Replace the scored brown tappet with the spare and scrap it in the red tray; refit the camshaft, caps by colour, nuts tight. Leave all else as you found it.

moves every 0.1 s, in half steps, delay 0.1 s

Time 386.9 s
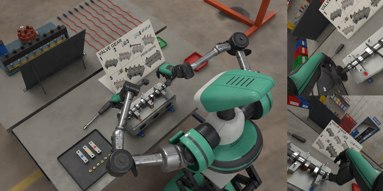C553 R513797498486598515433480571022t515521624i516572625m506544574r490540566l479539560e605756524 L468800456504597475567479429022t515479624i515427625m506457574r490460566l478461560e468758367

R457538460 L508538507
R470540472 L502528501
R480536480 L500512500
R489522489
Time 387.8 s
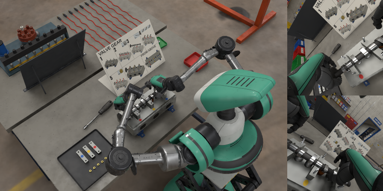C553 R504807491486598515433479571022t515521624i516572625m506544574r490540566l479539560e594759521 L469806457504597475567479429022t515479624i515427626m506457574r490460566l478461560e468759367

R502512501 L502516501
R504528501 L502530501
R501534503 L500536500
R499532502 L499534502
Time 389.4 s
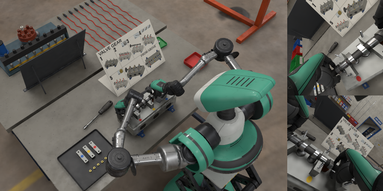C553 R505816492486598515433479571011t515528624i515567625m506544574r490540566l479539560e593763522 L469816457504597475567479429009t515471624i515437626m506457574r490460566l478461560e467763367

Rt500504500i500496500 Lt500496500i501507500
Rt500504500i500495500 Lt500496500i500501499
Rt500504500i500495500 Lt500495499i501508498
Rt500499500i500495500 Lt501484495i503520493m500500498r500500498l501500498
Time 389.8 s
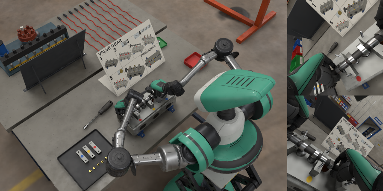C553 R505816492486598515433479571006t515531625i515562625m506544574r490540566l479539560e593763522 L469816457504597475567479429006t515468625i516439626m506457574r490460566l478461560e467763367

Rt500502500i500499500 Lt502474489i505530487m500500497r500500497
Rt501513496i502489496m500500499r500501498l500500498 Lt503471487i506532484m500500497r500500497l501500497
Rt503525491i504479491m500500497r500500497l500500497 Lt503470487i506532484m500500497r500500497
Rt504531486i506472486r500500497 Lm500500497r500500497l501500497
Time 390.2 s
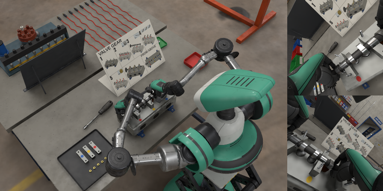C553 R505816492486598515433480571003t515534624i516559625m506544573r490540565l479539558e593763522 L469816457503597475567479429002t515466624i516442626m506456571r490460563l479461557e467763367

Rm500500497r500500497l501500497 Lm500500497r500500497
Rm500500497r500500497 Lm500500497r500500497l500500498
Rm500500497r500500497l501500498 Lm500500497l500500498
Rm500500497r500500497l500500498 Lm500500497r500499497l500500498
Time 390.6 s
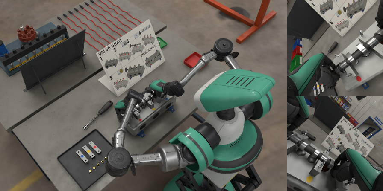C553 R505817492486598515433480571001t515535624i516558624m506544569r491540561l480539555e593763522 L469816457504597475567479429002t515467624i516442626m506456567r490460560l479461554e467763367

Rm500500497l500500498
Rm500500497r500501497l500500498 Lm500500497r500499498l500499498
L502494501t502477491i504524490r500499498
Rm500500497r499501498l500501498 Lt502479492i504523491m500499498l500499499
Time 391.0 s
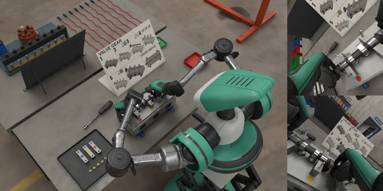C553 R505817492486598515433480571001t515535624i516558624m506544566r491540558l479539553e593763522 L469816457504597475567479429002t515467624i516442626m507456564r490459557l479460552e467763367

L503494499r500499499l500499499
Lr500499499
Rm500501499r500502499l500501499 Li502524490l500499500
L502494501t502479492
R501486498 L502486501t502477491i502525488
R503472499 L502472501t503474489i502528486
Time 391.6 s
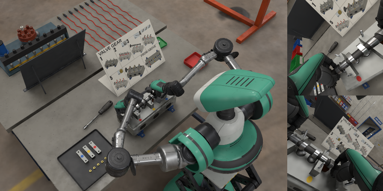C553 R505817492486598515433480571002t515535624i516558624m507545563r490542556l478541551e593763522 L469816457504597475567479429003t516467624i519442626m507455563r490457556l478458551e467763367

R501450498 L503452499t504472488i503530485
R500432496 L500434496t504470487i504531484e506478496
R489420483 L487424484e508480484
R471428464 L468430467e509496469
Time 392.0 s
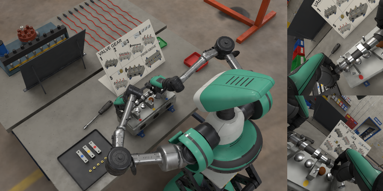C553 R503804491486598515433479571002t515535624i516558624m507545563r490543556l478541551e593758520 L468804456504597475567479429002t515466624i517442626m507455563r490457556l478458551e468759366

R449448447 L449450449e511512453
R437474436 L437476436e513528443
R432490432 L432492432e516534440
R434494431 L433496432e518532445
